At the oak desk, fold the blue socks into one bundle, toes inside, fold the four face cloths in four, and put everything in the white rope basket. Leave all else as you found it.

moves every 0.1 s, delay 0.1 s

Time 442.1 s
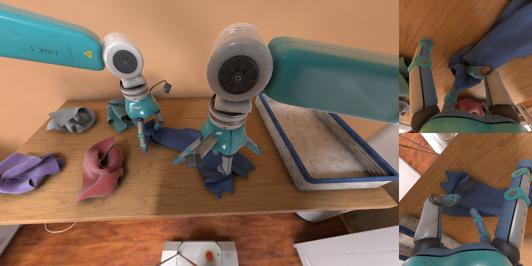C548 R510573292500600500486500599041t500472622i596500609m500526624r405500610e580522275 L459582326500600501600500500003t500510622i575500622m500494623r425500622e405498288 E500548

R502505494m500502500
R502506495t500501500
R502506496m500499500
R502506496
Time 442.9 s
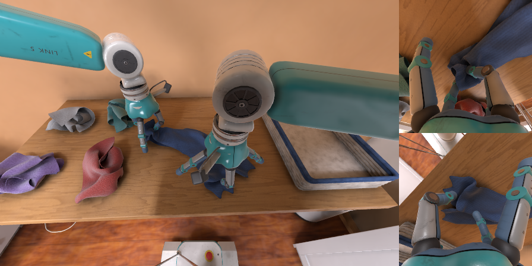C548 R511579289500600500485500599046t500470623i596500608m500530623r404500608e582524273 L459582326500600501600500500003t500510622i575500622m500494623r425500622e405498288 E500548

R500503499501499500500
R500501499
hold
R500499499
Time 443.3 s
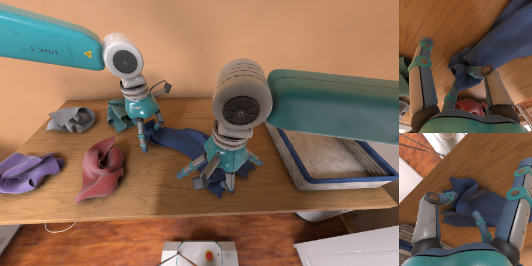C548 R511581289500600500483500599044t500471623i596500608m500529623r404500608e582524272 L459582326500600501600500500003t500510622i575500622m500494623r425500622e405498288 E500548

hold
R500499499
R500500499
R500501500
R500504500
R500507500501500500500
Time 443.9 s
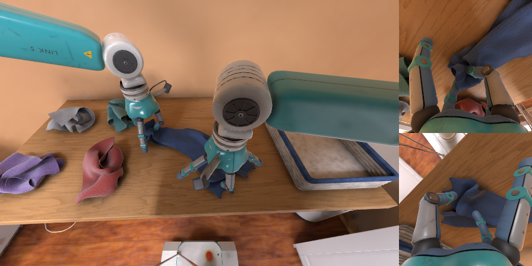C548 R511582289500600500483500599044t500471623i596500608m500529623r404500608e582525272 L459582326500600501600500500003t500510622i575500622m500494623r425500622e405498288 E500548

R500509500
R500509500501500500500
R500508500
R500505499
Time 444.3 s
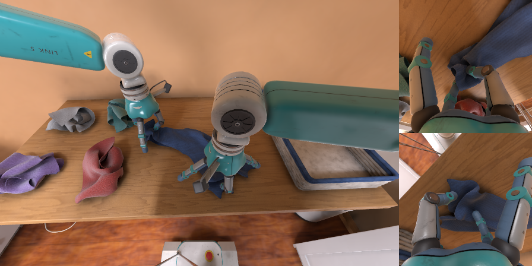C548 R511586289500600501483499599044t500471623i596500608m500529623r404500608e581526271 L459582326500600501600500500003t500510622i575500622m500494623r425500622e405498288 E500548

R500503499
Rt500500501
hold
hold
Rt500516501i502500498m500491502r498500498
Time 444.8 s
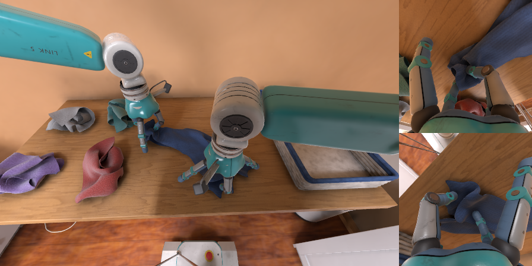C548 R511587290500600502483498599043t500472623i596500608m500528623r404500608e581526271 L459582326500600501600500500003t500510622i575500622m500494623r425500622e405499288 E500548

Rt500518500m500488500
Rt500520498m500487499
R501503499500500500500t500520493m500485496
Rm500485496
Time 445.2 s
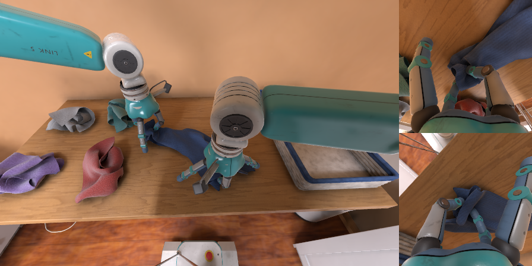C548 R511587290499600502483498598010t500493621i598500607m500517623r402500607e581526271 L459582326500600501600500500003t500510622i575500622m500494623r425500622e405499288 E500548

Rt500509496m500486496
Rm500486495
Rm500485494
hold
hold
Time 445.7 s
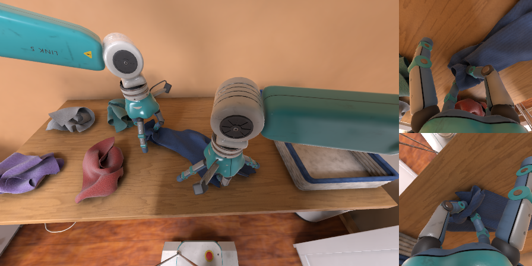C548 R511587290499600502483498598002t500496621i598500607m500512623r402500607e581526270 L459582326500600501600500500003t500510622i575500622m500494623r425500622e405498288 E500548

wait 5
R501498498
R501495499499499500500
R500491501499499500500
R499487502499498500500
R498485503499498500500e498492509
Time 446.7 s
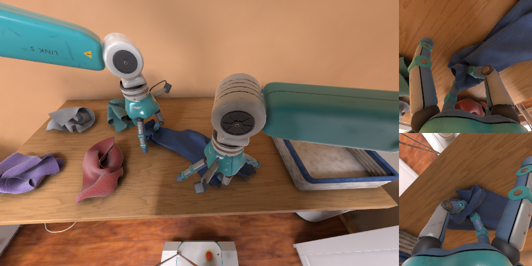C548 R511585290499600501482499598002t500496621i598500607m500511623r402500607e581525271 L459582326500600501600500500003t500510622i575500622m500494623r425500622e405498288 E500548

R497484505499498499500
R497485507500496499500
R495486508500495500500
R494486510500495500500
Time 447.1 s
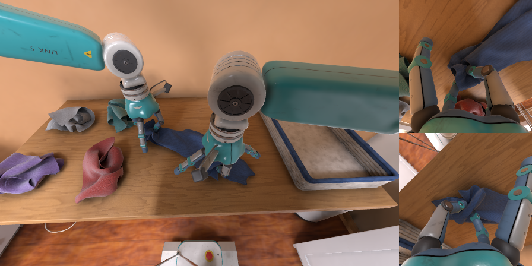C548 R510579292500600500478500597002t500495621i598500607m500511623r402500607e580522275 L459582326500600501600500500003t500510622i575500622m500494623r425500622e405498288 E500548

R494486512500495500500
R493489513500495500500
R492491513500495500500
R492494513500495500500
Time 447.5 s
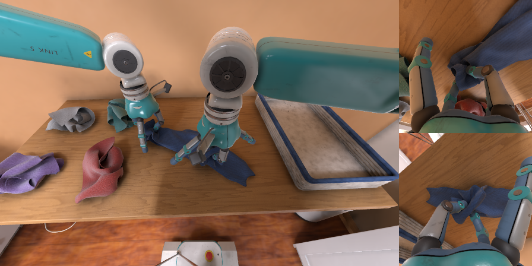C548 R508574298500600500470500595002t500495621i598500607m500511623r402500607e577518279 L459582326500600501600500500003t500510622i575500622m500494623r425500622e405498288 E500548

R493497513500494500500
R492500513500494500500
R492502513501493500500
R492504513501493500500
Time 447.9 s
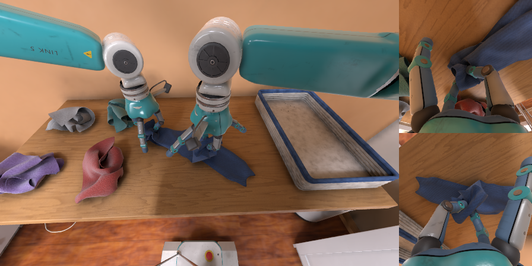C548 R504573304500600500462500593002t500495621i598500607m500511623r402500607e573515282 L459582326500600501600500500003t500510622i575500622m500494623r425500622e405498288 E500548

R492504513500493500500
R492505512500494500500
R492506511500494500500
R494508510500494500500
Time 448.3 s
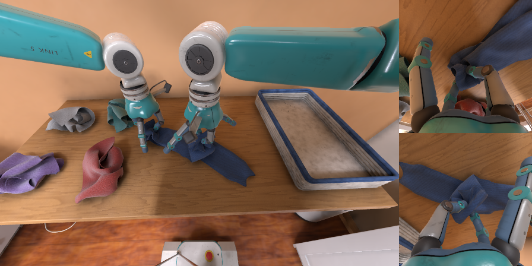C548 R500576310500600500453500588002t500495621i598500607m500511623r402500607e567513283 L459582326500600501600500500003t500510622i575500622m500494623r425500622e405498288 E500548

R495510508501494500500
R495510507501495501500
R496510505500496500500
R497508504500497500500
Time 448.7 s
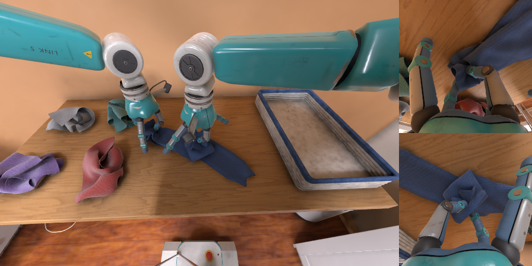C548 R498580314500600500446500584002t500495621i598500607m500511623r402500607e562513283 L459582326500600501600500500003t500510622i575500622m500494623r425500622e405498288 E500548

R498505502
R499502500500499500500
hold
hold
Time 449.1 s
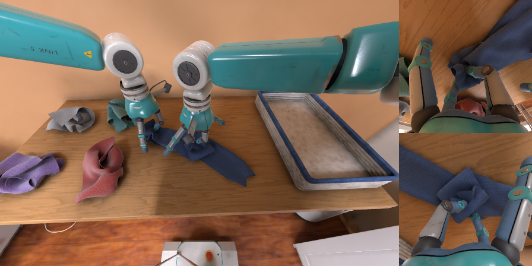C548 R497584315500600500443500582002t500495621i598500607m500511623r402500607e560513283 L459582326500600501600500500003t500510622i575500622m500494623r425500622e405498288 E500548

hold
Rt500485501m500509500
Rt500484501
Rt500482501m500509499
Rt500484501m500512500
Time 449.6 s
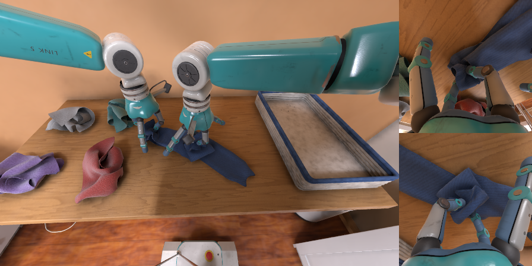C548 R497584315500600500443500582015t500486622i598500607m500514622r402500607e559513283 L459582326500600501600500500003t500510622i575500622m500494623r425500622e405498288 E500548

Rm500513501
hold
hold
hold
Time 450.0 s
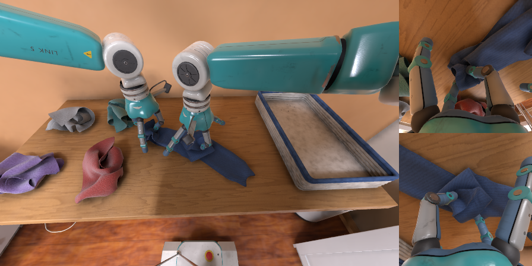C548 R497584315500600500443500582043t500471623i598500607m500527623r402500607e559513283 L459582326500600501600500500003t500510622i575500622m500494623r425500622e405498288 E500548

Rm500501500
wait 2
R500494500
R501488499
R501483498
